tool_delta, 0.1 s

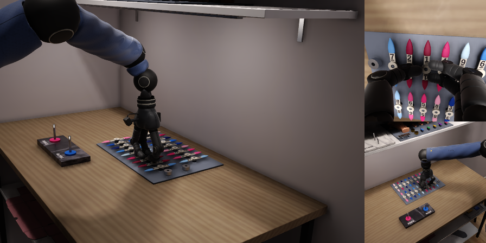R -95 516 1266, 5 100 -7, -58 8 81, 10, tips 0 -17 158, 15 15 160, -15 15 160. Base. Camera 534, 1 29 96, 100 -3 0

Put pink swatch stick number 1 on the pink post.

R500499494500500500490t500505497i500495498m500495498
